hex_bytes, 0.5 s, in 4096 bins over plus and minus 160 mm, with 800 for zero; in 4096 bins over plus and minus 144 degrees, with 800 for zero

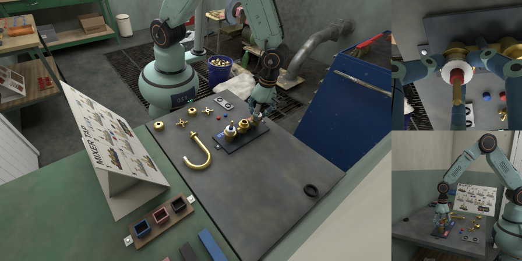R 259 527 594, 0 100 -1, -100 0 3, 32, tips 0 -24 145, 23 9 145, -18 15 145. Base. Camera 600, 0 72 69, 100 0 0

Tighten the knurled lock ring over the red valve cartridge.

8008017FC8008007FCA4E80077181E89D86681F76285782B800800800
